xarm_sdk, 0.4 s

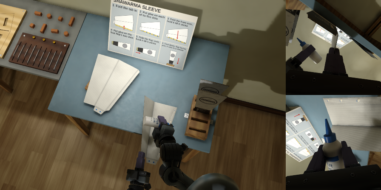R 506 3 928, 73 13 -67, -67 34 -66, 39. L 386 85 825, 98 -19 0, 18 90 -40, 0. Base. Camera 206 81 2091, 35 -1 -94, -3 -100 0
right.set_servo_cartesian([506.5, 3.2, 928.1, -135.7, 19.4, -98.7])
right.set_gripper_position(350)
left.set_servo_cartesian([386.1, 85.1, 825.3, -89.4, 66.3, -100.5])
left.set_gripper_position(0)
base.move(0.0, 0.0, 0.0)

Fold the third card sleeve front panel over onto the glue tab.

right.set_servo_cartesian([519.9, 4.6, 927.9, -133.5, 5.0, -82.7])
right.set_gripper_position(9)
left.set_servo_cartesian([381.8, 62.5, 828.6, 89.7, 86.1, 78.6])
base.move(-0.1, -0.1, 0.0)
